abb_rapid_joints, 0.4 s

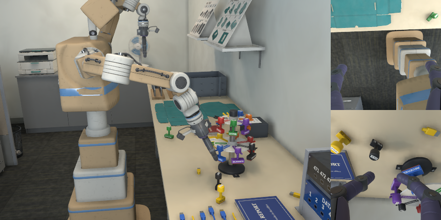R joints 108 68 -123 86 -48 0 16, 479 -518 131, 43 1 -90, -4 100 0, 36, tips 0 -27 146, 0 26 147. L joints 164 33 -117 120 -76 59 -101, 265 248 413, 0 0 -100, 0 -100 0, 126, tips 0 75 146, 0 -74 147. Torso joints 489. Base. Camera 217 -1570 635, 8 95 -29, 100 -9 -3
T_ROB_R: MoveAbsJ [107.6,68.5,-122.7,86.1,-48.2,-0.1,16.3], vmax, fine, tool0;
T_ROB_R: g_MoveTo 35.9;
T_ROB_R: Set_thumb [0.0,-26.6,146.2];
T_ROB_R: Set_index [0.0,25.9,147.2];
T_ROB_L: MoveAbsJ [164.2,32.9,-117.2,120.2,-76.4,59.0,-100.6], vmax, fine, tool0;
T_ROB_L: g_MoveTo 126.1;
T_ROB_L: Set_thumb [0.0,74.6,146.0];
T_ROB_L: Set_index [0.0,-74.0,146.6];
Set_torso [488.6];
Set_base [0.0,0.0,0.0];

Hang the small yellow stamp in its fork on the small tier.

T_ROB_R: MoveAbsJ [102.4,70.7,-121.9,73.6,-46.3,1.7,18.9], vmax, fine, tool0;
T_ROB_R: g_MoveTo 36.5;
T_ROB_R: Set_index [0.0,26.1,147.1];
T_ROB_L: MoveAbsJ [164.2,33.0,-117.3,120.2,-76.5,59.0,-100.6], vmax, fine, tool0;
Set_base [0.1,-0.1,0.0];
